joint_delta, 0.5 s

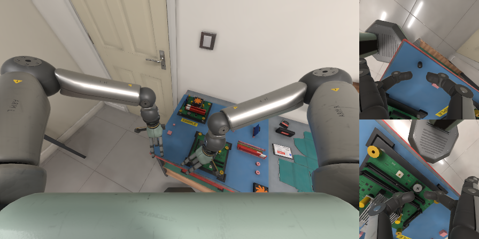R joints 91 30 -119 132 -64 -17 75, 313 -114 59, -3 6 -100, -39 92 7, 17, tips 0 -18 129, 23 97 134, 0 17 131, -23 100 131. L joints 95 27 -118 111 -64 -3 -2, 438 125 67, -4 0 -100, 99 12 -4, 25, tips 0 23 129, 23 -103 129, 0 -20 130, -23 -103 129. Torso joints 774. Base. Head 0 54. Camera 128 0 691, 58 0 -81, 0 -100 0

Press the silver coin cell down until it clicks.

R483495507501484470782489t500503499i500506495m500493499r500503497 L499500500499500500500500t500500500i500501500m500500500r500500500 B500500500
